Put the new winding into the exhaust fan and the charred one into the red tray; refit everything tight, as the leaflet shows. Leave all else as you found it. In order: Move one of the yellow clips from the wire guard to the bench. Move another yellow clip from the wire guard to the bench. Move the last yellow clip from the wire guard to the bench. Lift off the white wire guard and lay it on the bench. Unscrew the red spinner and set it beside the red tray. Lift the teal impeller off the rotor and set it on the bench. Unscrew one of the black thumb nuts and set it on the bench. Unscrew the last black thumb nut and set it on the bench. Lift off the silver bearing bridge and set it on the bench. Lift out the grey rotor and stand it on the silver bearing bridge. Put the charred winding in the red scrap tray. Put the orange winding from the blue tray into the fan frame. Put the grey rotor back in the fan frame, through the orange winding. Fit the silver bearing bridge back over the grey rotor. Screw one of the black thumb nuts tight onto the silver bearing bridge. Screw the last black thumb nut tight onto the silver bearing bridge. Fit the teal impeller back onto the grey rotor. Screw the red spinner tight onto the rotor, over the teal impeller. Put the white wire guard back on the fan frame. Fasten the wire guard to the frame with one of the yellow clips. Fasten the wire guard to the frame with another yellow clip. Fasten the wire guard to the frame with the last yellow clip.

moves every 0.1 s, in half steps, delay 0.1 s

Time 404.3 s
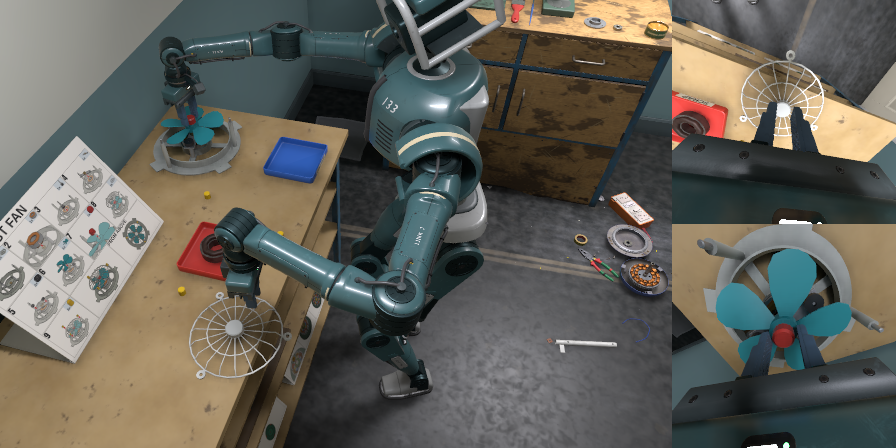C549 R390744561500600500464500407035e464693576 L451734400500600500485500401020e519688367

R501500498500474500500
R500500500500496500500
R500500500500500500465
hold
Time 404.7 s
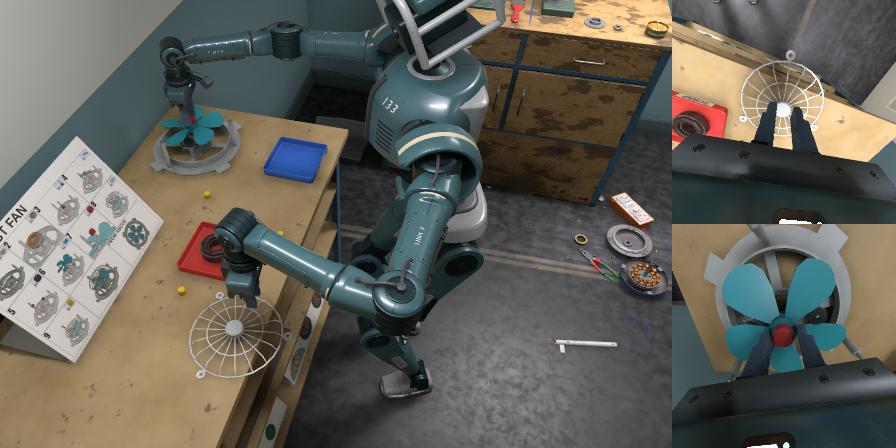C549 R390744561500600500494500400035e464693577 L451734400500600500485500401020e519688367

hold
hold
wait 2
R500506500
R500508500500508500500
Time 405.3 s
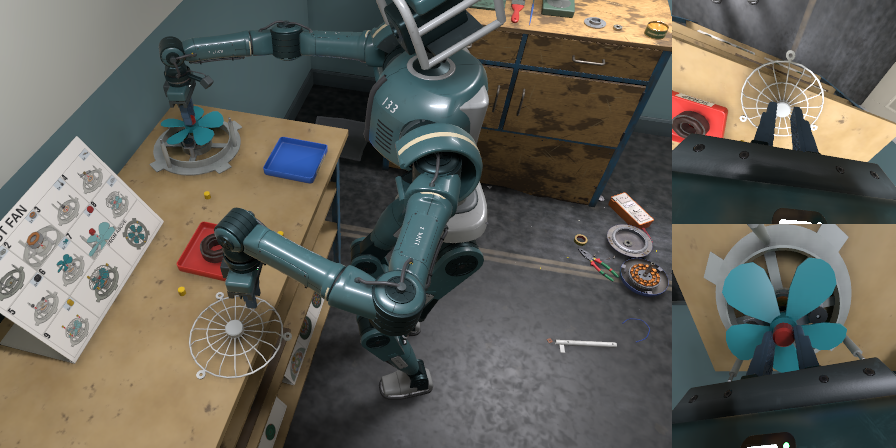C549 R390743561499600500493500400026e464693577 L451734400500600500485500401020e519688367

R500510500500544500500
R500510500498586499500e499510497
R500510500498608499500e500516496
R500510500500612500500e499512497
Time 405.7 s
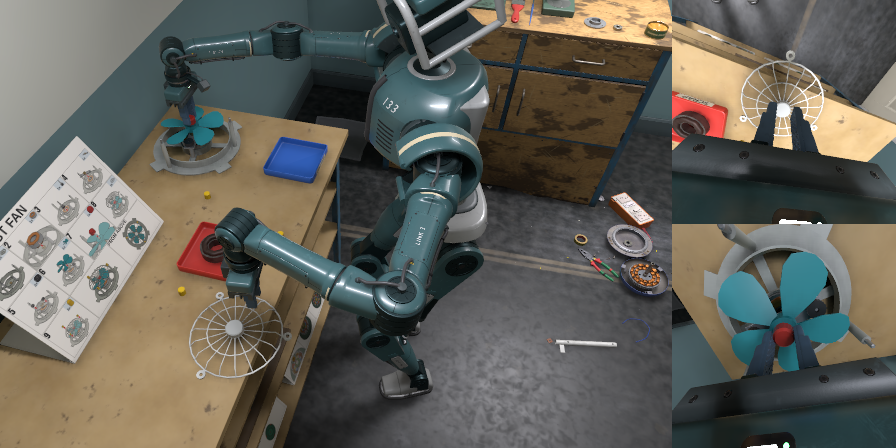C549 R390743561499600500464500407026e464693576 L452734400500600500485500401020e519688367

R501510498500614500500
R501510498498614499500
R500510500498614499500
R500510500498614499500
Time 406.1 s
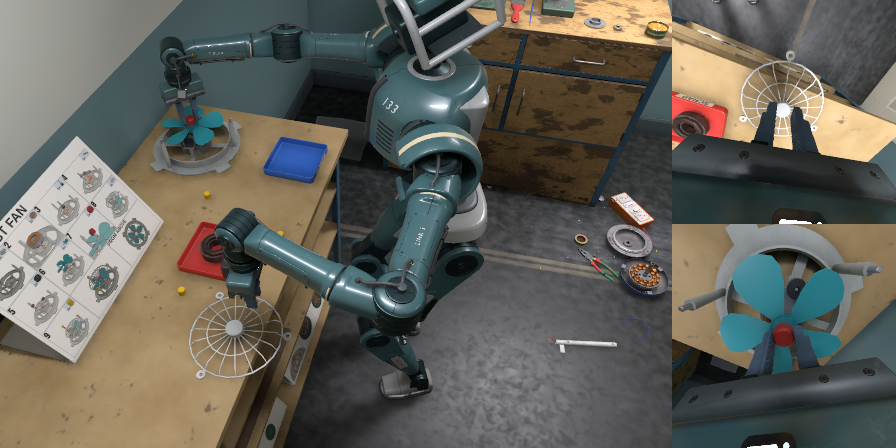C549 R390744561499600501408500461026e464694576 L452734400500600500485500401020e519689367

R501510498499614502500
R501510498499614502500
R498510499497614501500
R498510499498614499500
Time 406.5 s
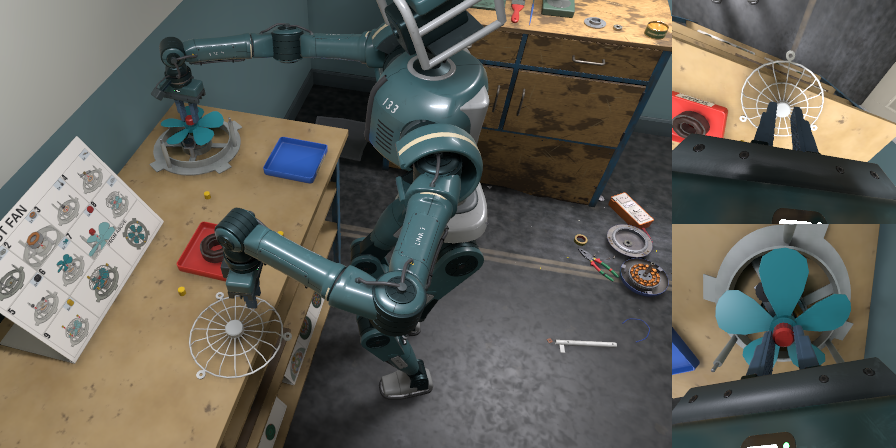C549 R390744562499600501408499540026e464695577 L452734400500600500485500401020e519689367

R499510497498614499500
R499510497499614502500
R498510499499612502500
R498510499497612501500
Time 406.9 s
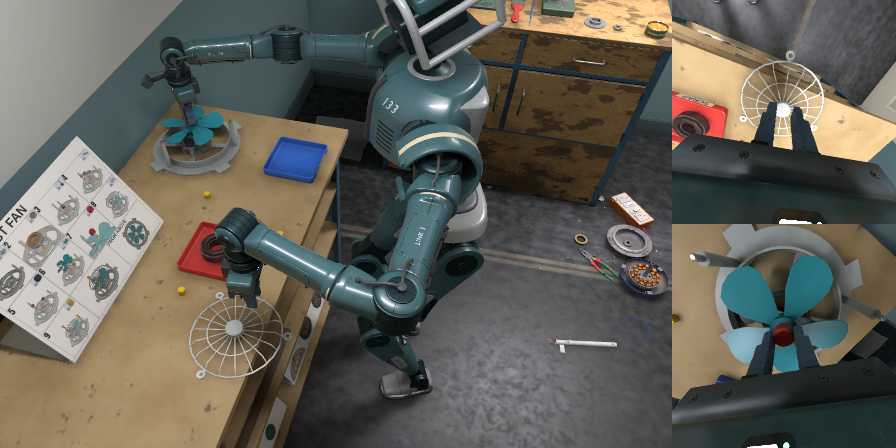C549 R390744561499600501466499594026e464695576 L452734400500600500485500401020e519689367

R498510499497614501500
R498510499499614502500
R498510499499614502500e499512497
R498510499499614502500e500516496
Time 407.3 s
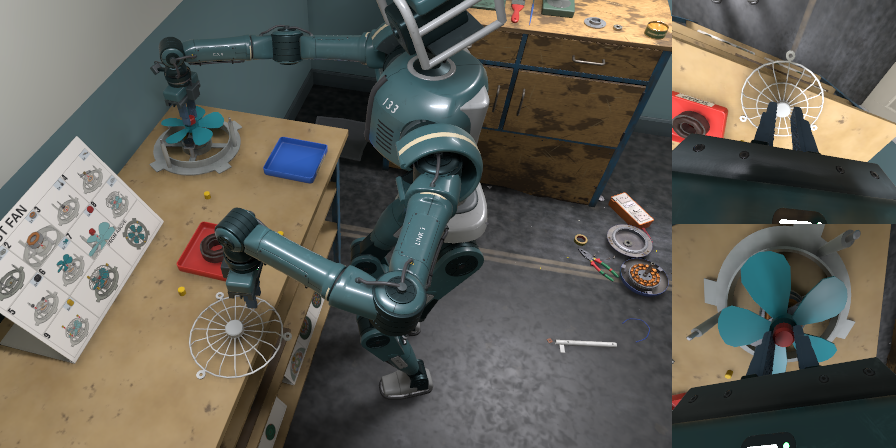C549 R390744562500600501543499590026e464696575 L452734400500600500485500401020e519689367

R498510499499614502500
R498510499499614502500
R498510499499614502500
R497510501499614502500
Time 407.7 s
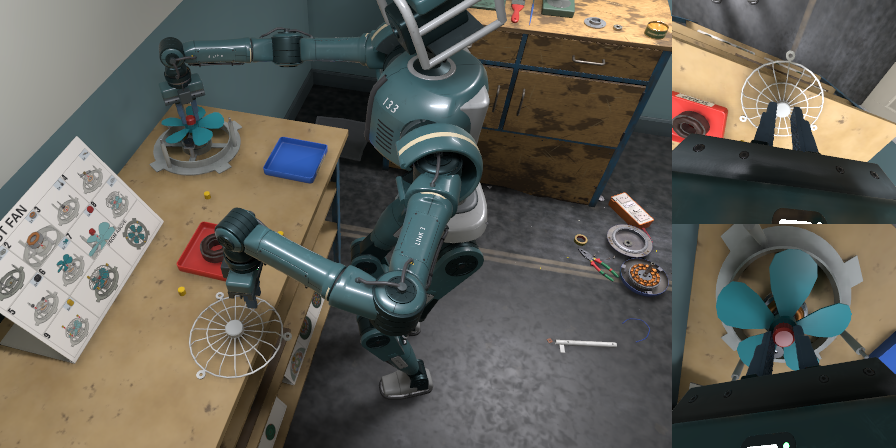C549 R391744561500600501595499531026e464697574 L452734400500600500485500401020e519688367

R497510501499614502500
R497508501499614502500
R497508501499614502500
R497508501499606502510
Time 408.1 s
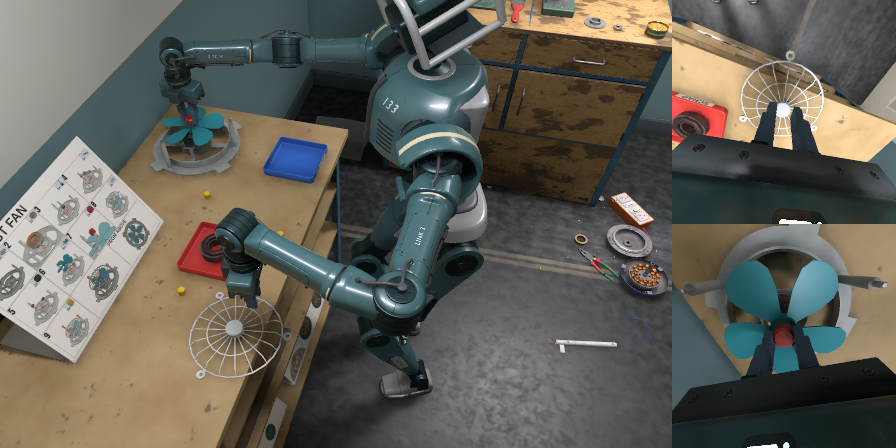C549 R390744561501600501588500453026e464698574 L452734400500600500485500401020e519688367

R497508501501570503508
hold
R500500500
R500500500500500500500
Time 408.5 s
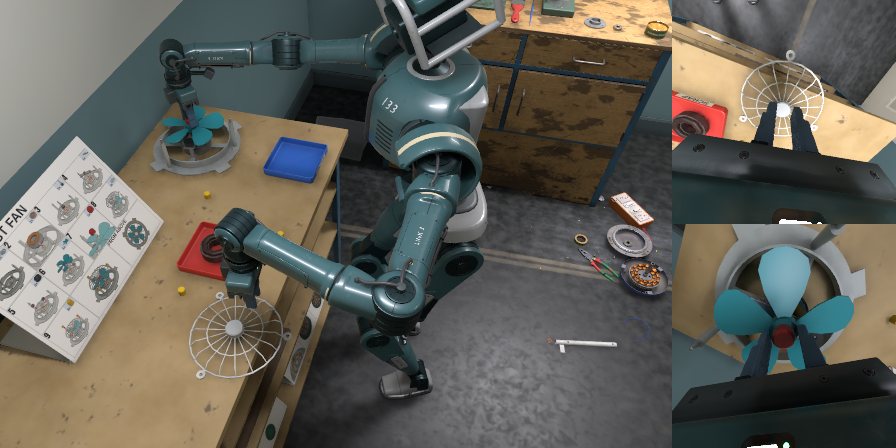C549 R390745561500600501554501416036e464699574 L451734400500600500485500401020e519688367

R500500500
hold
hold
hold
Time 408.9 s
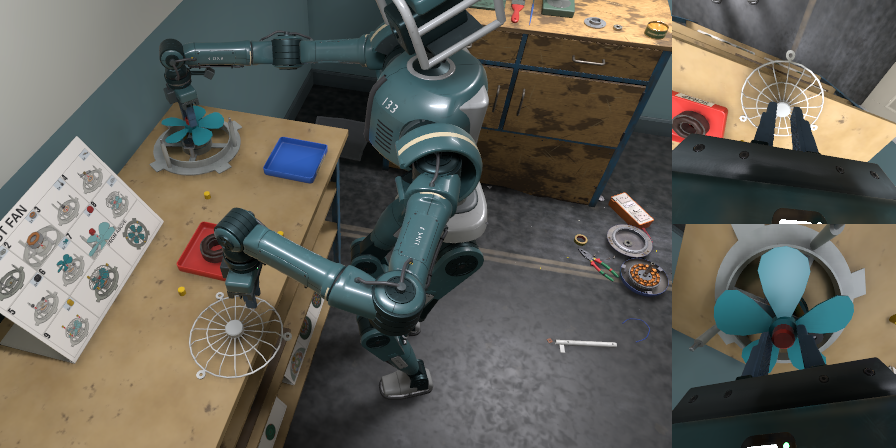C549 R390745561500600501554501416034e464699574 L451734400500600500485500401020e519688367

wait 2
R500500500500456500500 L485500542502506508480
R500500500500410500500 L471500585503510515500
R500500500500388500500 L466500607502512520500
R499500502501388498500 L465500604504512521500
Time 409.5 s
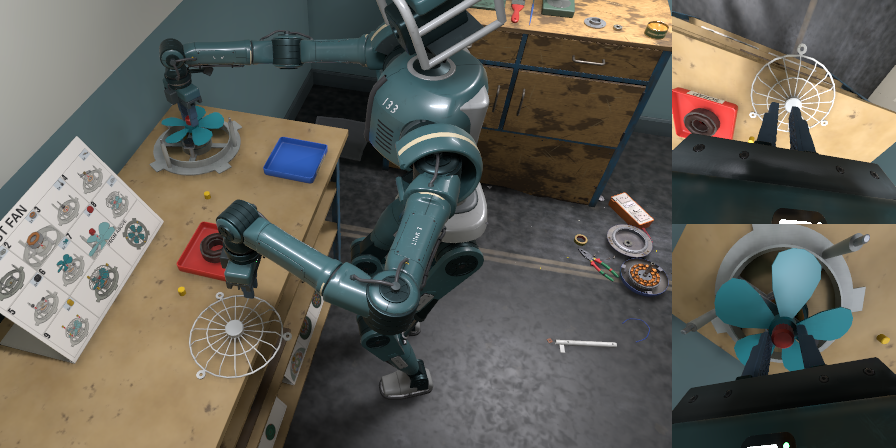C549 R390745561500600501577501436034e464698574 L449734409494600501481500402011e515689368

R500500500501388498500 L465498604506514522500
R500500500500388500500 L467498605507514520500
R500500500498388499500 L466498607507512520500
R500498500501388498500 L466498607507512520500e447504536
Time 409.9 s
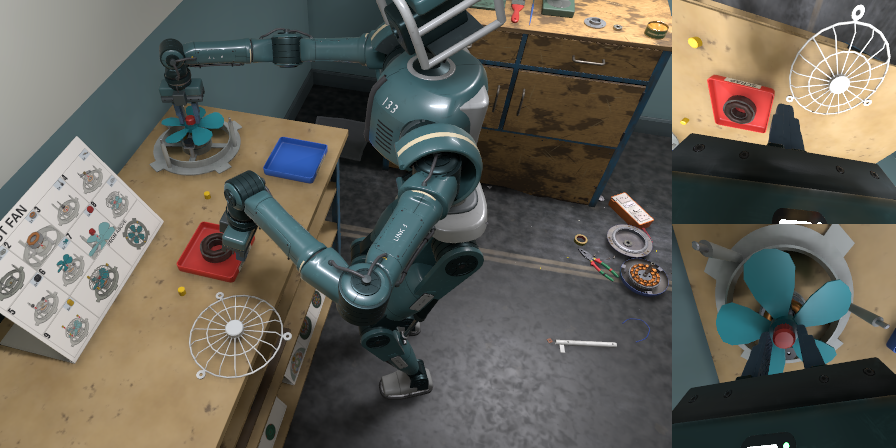C549 R390745561500600501599500511034e464697575 L442734431480598506472500404000e504691373

R500498500500388500500e498502499 L465498604507514520500e444502541
R500500500500386500500 L467498605507514520500e447506543
R500504500500388500500 L467498605509512521500e448512550
R498498499500388500500 L466496607510512519500e448506553
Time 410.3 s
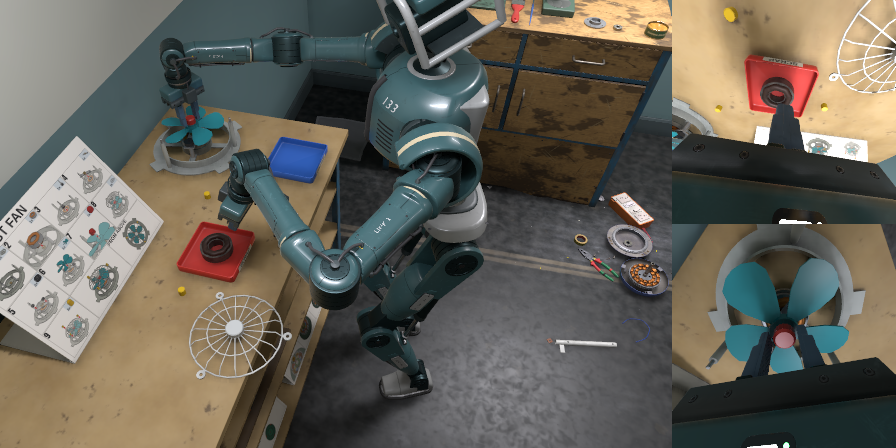C549 R390745561500600500561500579034e464697575 L435734453467594512463500407000e492692383

R500498500500388500500 L467498605510512519500e450512559
R499500502501388498500 L467498605510514519500e454514559
R500498500500388500500 L467496605510514519500
R501500498500388500500 L468498606510514519500
